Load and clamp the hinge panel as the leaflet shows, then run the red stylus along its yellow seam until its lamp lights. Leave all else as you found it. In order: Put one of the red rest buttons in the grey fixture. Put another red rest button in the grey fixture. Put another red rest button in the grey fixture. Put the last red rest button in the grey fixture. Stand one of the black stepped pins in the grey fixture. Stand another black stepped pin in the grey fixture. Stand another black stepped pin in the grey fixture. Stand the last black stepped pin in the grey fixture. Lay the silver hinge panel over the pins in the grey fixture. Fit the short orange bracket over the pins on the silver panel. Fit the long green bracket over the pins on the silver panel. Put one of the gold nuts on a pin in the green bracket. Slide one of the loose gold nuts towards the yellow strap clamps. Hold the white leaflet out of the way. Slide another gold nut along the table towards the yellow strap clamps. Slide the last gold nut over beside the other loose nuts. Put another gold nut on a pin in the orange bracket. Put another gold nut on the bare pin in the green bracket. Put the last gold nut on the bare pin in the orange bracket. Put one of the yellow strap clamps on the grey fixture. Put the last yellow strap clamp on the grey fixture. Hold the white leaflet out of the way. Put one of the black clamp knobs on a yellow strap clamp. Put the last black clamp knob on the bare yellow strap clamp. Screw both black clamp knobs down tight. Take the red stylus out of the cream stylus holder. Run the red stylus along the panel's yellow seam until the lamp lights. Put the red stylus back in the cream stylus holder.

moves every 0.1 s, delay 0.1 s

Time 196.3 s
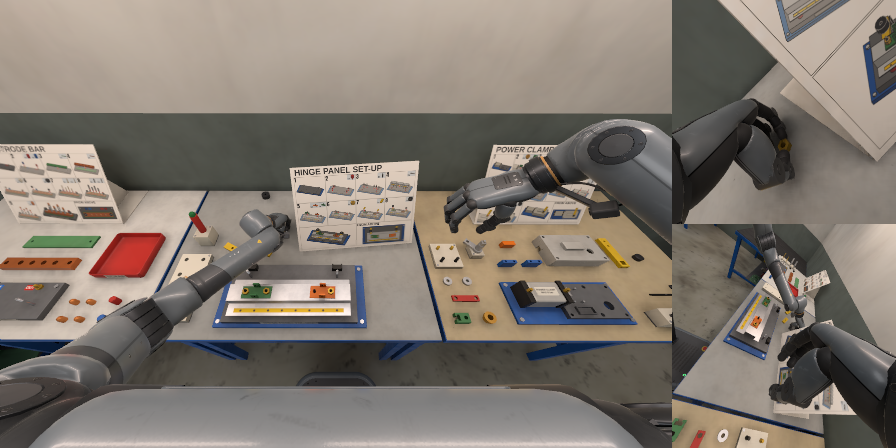C552 R570597324499600500402499519038t517520623i526574625m506574624r485573621e626565241 L448681377500600499484499401005t517470606i525440608m506456572r487460564e411607274 E500552

Lt501497500m500500497r500500497
Lt501496499i500503499m500500497r500500497
L500500500i500504499m500500497r500500497
hold
Lm500500497r500499498
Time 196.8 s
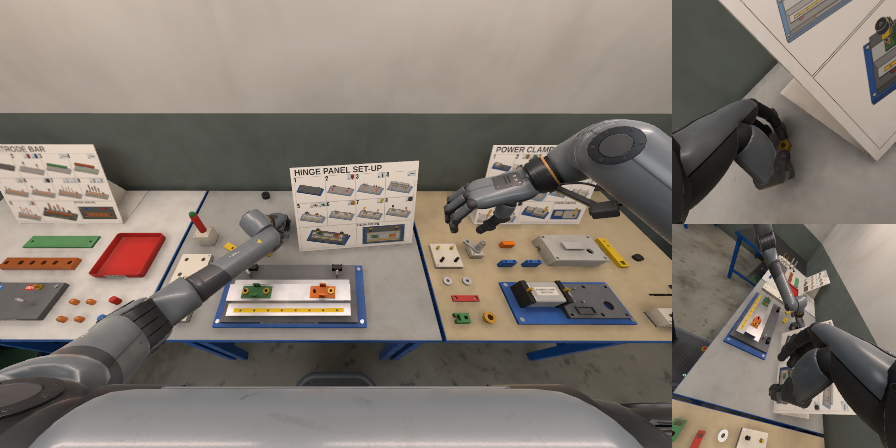C552 R570597324499600500402499519038t517520623i526574625m506574624r485573621e626565241 L448681377500600499484499401005t517469607i525441609m506456568r487460560e411607274 E500552

hold
hold
L500498500
L500493500
L500483500
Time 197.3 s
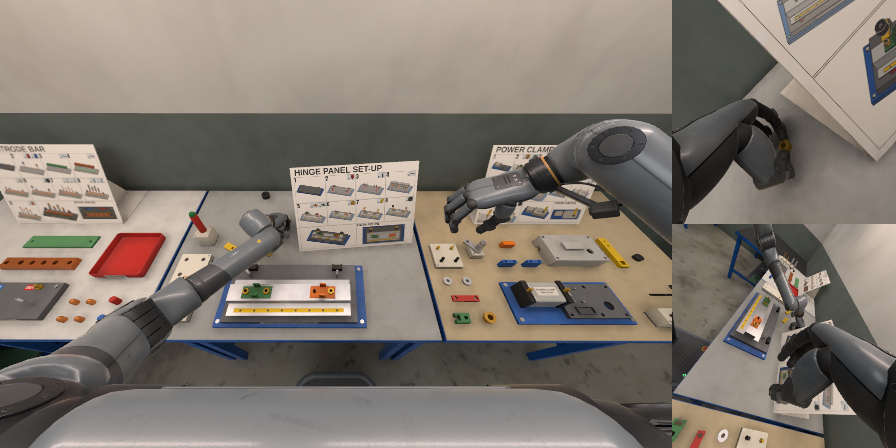C552 R570597324499600500402499519038t517520623i526574625m506574624r485573621e626565241 L448680377500600499484499401005t517469607i525441609m506456565r487459558e411607274 E500552

L500472500
L500460498e482488499
L500452493e478486497
L501453480500498500500e477490487
L503463465499496500500e478496476
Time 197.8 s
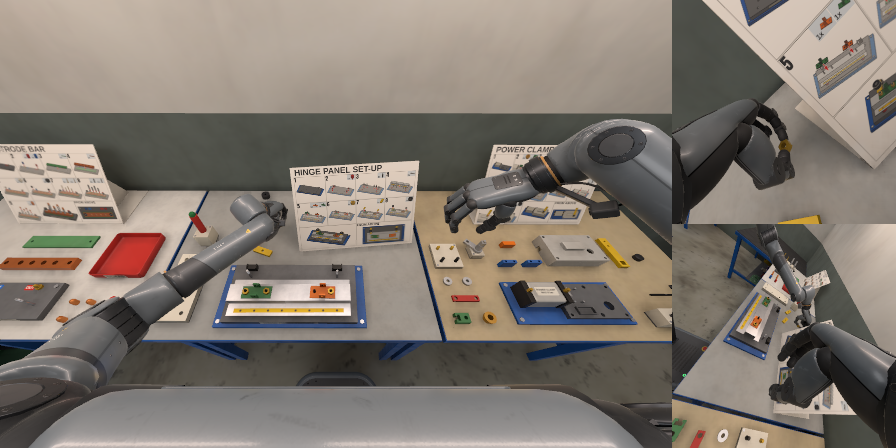C552 R570597323499600500402499519038t517520623i526574625m506574624r485573621e626565241 L448661375500600500484500401004t517469607i525441609m506456565r487459558e403603273 E500552

L504478452499494500500e481501467
L506491446499493500500
L511498444499493500500
L517500445500493500500
L524501447500493500500
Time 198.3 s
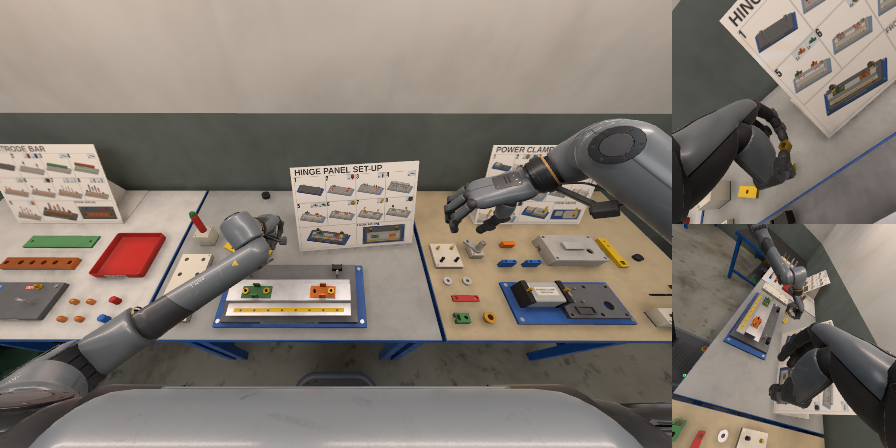C552 R570597324499600500402499519038t517520623i526574625m506574624r485573621e626565241 L452652349500600500495500400004t517469607i525441609m506456565r487459558e395604256 E500552

L529501450499492500500
L533501452499492500500e514514479
L536501455499492500500e518515483
L537501458499492500500e523517486
L536501463499493500500e525517489
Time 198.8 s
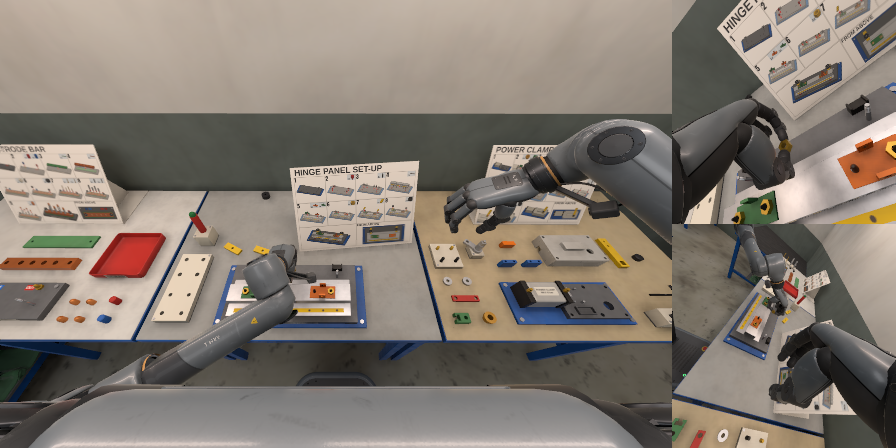C552 R570597324499600500402499519038t517520623i526574625m506574624r485573621e626565241 L468653323500600500510500401004t517469607i525441609m506456565r487459558e400611242 E500552

L530501472500495500500e521514493
L521500481500497500500
L511500491
hold
hold
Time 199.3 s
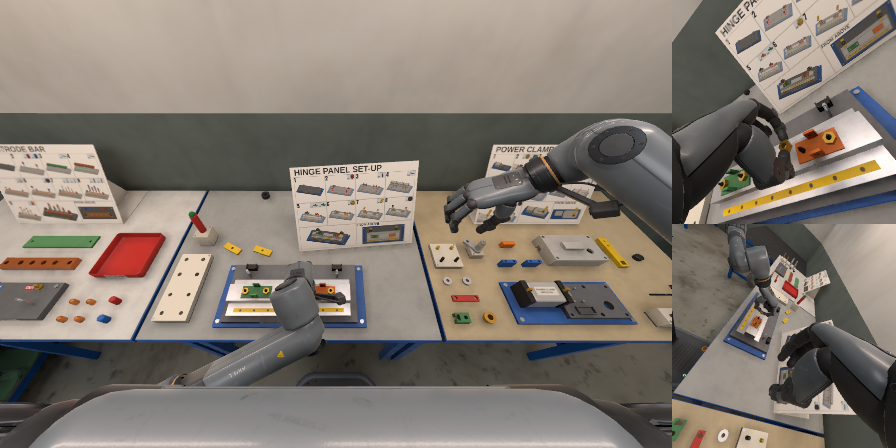C552 R570597324499600500402499519038t517520623i526574625m506574624r485573621e626565241 L479653312500600500517500401004t517469607i525441609m506456565r487459558e409617238 E500552

hold
L504505500
L508511500
L507514500
L503514500
